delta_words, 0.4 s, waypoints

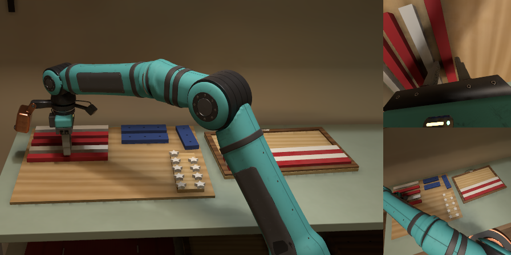R -345 773 1451, 3 100 0, 13 0 -99, 37. Camera 823, 2 43 90, 100 -5 0

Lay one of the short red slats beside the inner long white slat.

R right 1 down 19
